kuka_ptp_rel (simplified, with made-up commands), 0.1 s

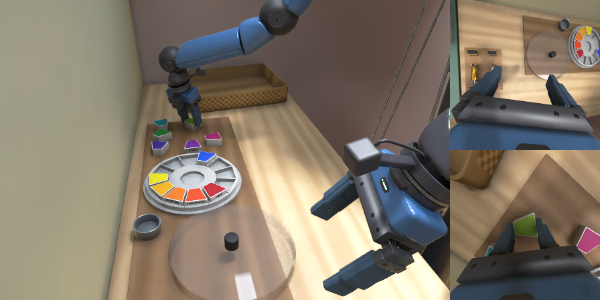R joints 38 27 47 -15 -80 -66, 419 -551 38, -24 -15 -96, -53 85 0, 45. L joints 11 -2 114 26 -91 148, 494 197 213, 40 -37 -84, -47 -87 16, 94. Torso joints 816. Base. Camera 726 410 528, -35 -78 -52, -91 42 -3

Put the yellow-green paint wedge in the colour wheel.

R: PTP_REL {A1 -0.01, A2 -0.65, A3 2.26, A4 0.05, A5 -1.54, A6 -0.42}
R: GRIP(40.0)
